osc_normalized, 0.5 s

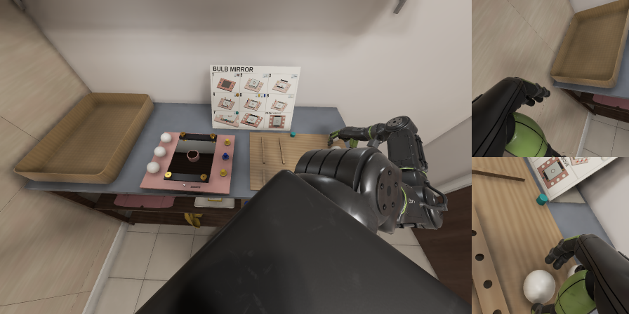R 69 -703 50, 0 1 -100, 99 -13 0, 58, tips 15 10 124, 24 83 125, 6 84 125, -10 40 66, -22 39 59. L 440 272 451, 0 0 -100, -100 0 0, 96, tips 15 12 123, 21 -106 124, 4 -106 125, -13 -107 122, -28 -104 102. Base. Head -44 55. Camera 71 -51 620, 41 -40 -82, -69 -72 0

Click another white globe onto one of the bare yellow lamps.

[0.001, 0.003, -0.089, 0.000, 0.000, 0.000, 0.16, 0.000, 0.059, 0.000, -0.001, -0.059, 0.001, 0.000, -0.062, 0.000, 0.000, 0.000, 0.000, 0.000, 0.000, 0.000, 0.000, 0.000, 0.000, 0.000, 0.000, 0.000, -1.00, 0.000, 0.000, 0.000, 0.000, 0.000, 0.000, 0.000, 0.000, 0.000, 0.000, 0.000, 0.000, 0.000, 0.000, 0.000, 0.000, 0.000, 0.000, 0.000, 0.000]
